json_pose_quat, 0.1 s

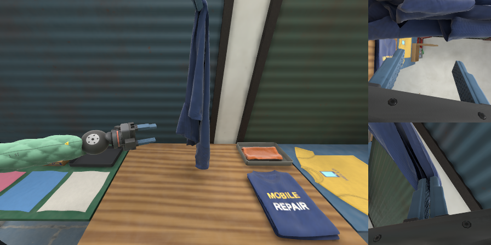R 745 -42 1667, 70 -38 -60, 66 66 35, 4. L 621 138 1216, 43 -90 -11, -14 -18 97, 70. Base. Head 0 29. Camera 153 4 1531, 87 0 -49, 0 -100 0
{"right": {"position": [0.745, -0.042, 1.667], "rotation": [0.447, 0.410, 0.795, -0.009], "gripper": 0.004}, "left": {"position": [0.621, 0.138, 1.216], "rotation": [0.633, 0.738, 0.091, 0.215], "gripper": 0.070}, "base": [0.000, 0.000, 0.000], "head": [0.002, 0.500]}

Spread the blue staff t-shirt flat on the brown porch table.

{"right": {"rotation": [0.447, 0.411, 0.794, -0.009], "gripper": 0.000}, "left": {"position": [0.625, 0.121, 1.209], "rotation": [0.670, 0.702, 0.198, 0.139]}}
